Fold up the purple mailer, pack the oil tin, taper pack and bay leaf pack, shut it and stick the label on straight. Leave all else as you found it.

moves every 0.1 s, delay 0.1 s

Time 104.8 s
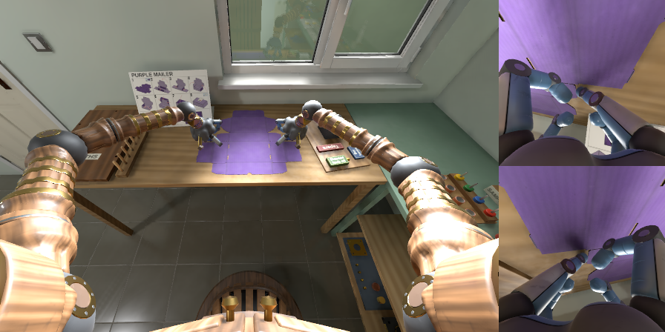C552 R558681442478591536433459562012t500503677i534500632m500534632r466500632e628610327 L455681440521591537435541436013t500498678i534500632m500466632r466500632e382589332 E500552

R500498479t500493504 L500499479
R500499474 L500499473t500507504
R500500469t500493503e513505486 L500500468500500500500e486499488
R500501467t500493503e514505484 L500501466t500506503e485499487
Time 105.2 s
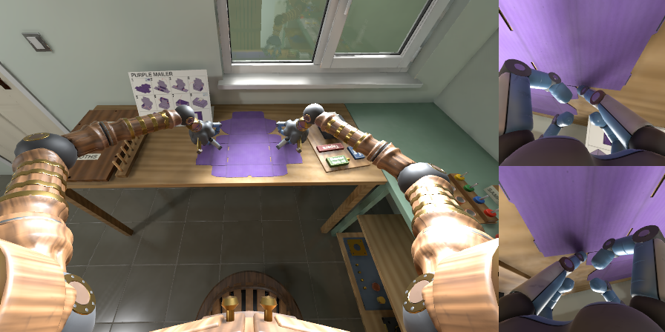C552 R558680434478590537433459562015t500500679i534500632m500534632r466500632e633612322 L455681433521591537435541436015t500500679i534500632m500466632r466500632e377588328 E500552

R500501466e513507483 L500501465e486501487
R500502465e513508483 L500501465e486502486
R500502465t500495502 L500502465t500507503e487501487
R501502466 L500502465
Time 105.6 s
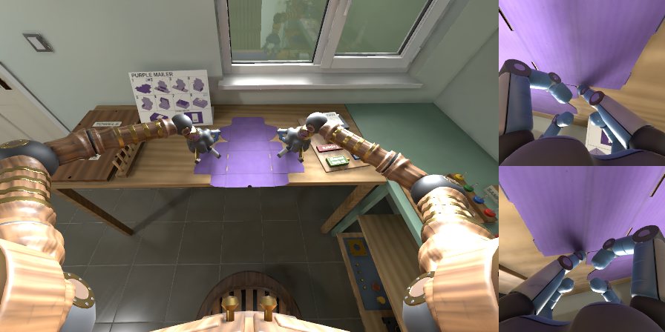C552 R558680418478590537433459562016t500499679i534500632m500534632r466500632e642615312 L456680417521590538435541436016t500501679i534500632m500466632r466500632e367588320 E500552

R500501467 L500501467499500500500t500506502
R500501471t500496502 L500502470t500505502
R500501475 L500502474t500504502
R500501479 L500501479t500504502
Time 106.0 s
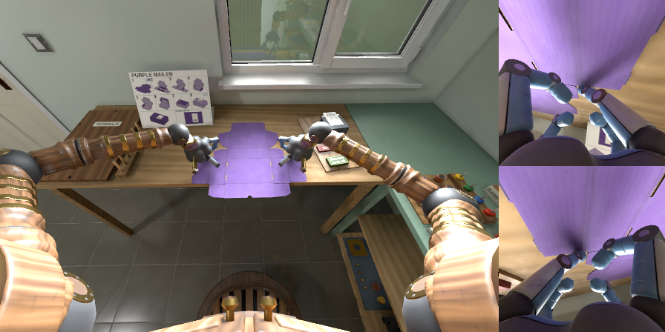C552 R558680406478590537433459562016t500499678i534500632m500534632r466500632e646619304 L456681404520590538435541436016t500501679i534500632m500466632r466500632e362589313 E500552

R500501483 L500501483e496500495
R500501489t500497502 L500501489t500504502e499499499
Rt500495503 Lt500503502e501500501
Rt500497502
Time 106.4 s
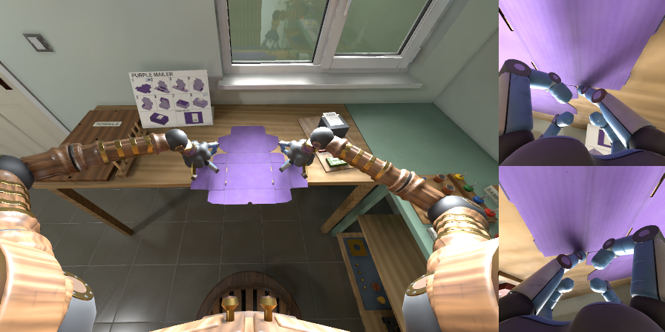C552 R558681400478590537433459562015t500500678i534500632m500534632r466500632e647620301 L456681398520590537435541436016t500501679i534500632m500466632r466500632e361589312 E500552

R500501499
R501500500500499500500 L501500499
R503496506500497502500t500496503 L502492500
R507492515500495505500 L503485500499500500500
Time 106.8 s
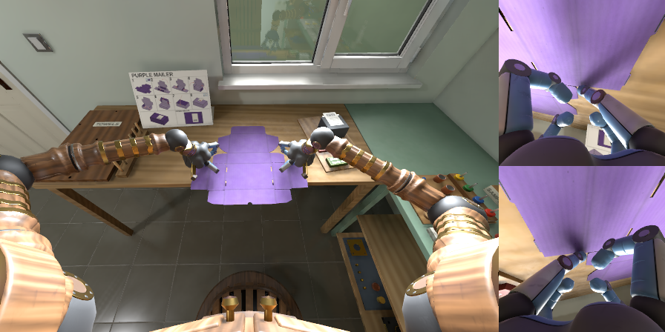C552 R558681401477590536432459561016t500499679i534500632m500534632r466500632e648619301 L456680398521591537435541436016t500502680i534500632m500466632r466500632e361588312 E500552

R510489526500491507500t500501500e501489509 L507484493496500498500t500499500
R510488535500489509500e497488515 L513488484493500497500t500497499
R506493543502488510500t500503498e488494520 L521494471488501494500t500497498
R501500547503487511500t500502498e480501524 L529498460483502492500
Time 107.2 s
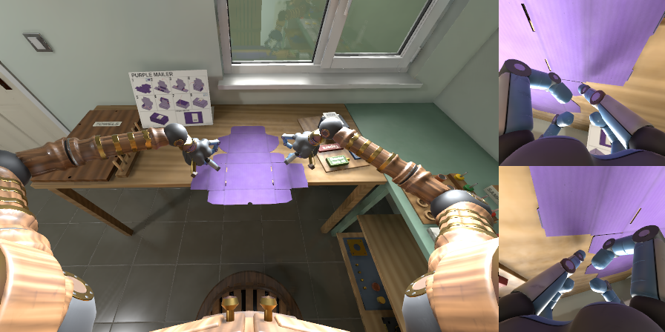C552 R561676414462587531429451551017t500498680i534500632m500534632r466500632e646615307 L460675393524593530436538433016t500501680i534500632m500466632r466500632e361585313 E500552

R497505543505490511500t500501499e475509523 L533500454480502491500
R494508537506493510500e475512518 L534500452479502490500
R492509525505497508500 L530500457481502491500
R491508515505500507500 L524503463484502493500
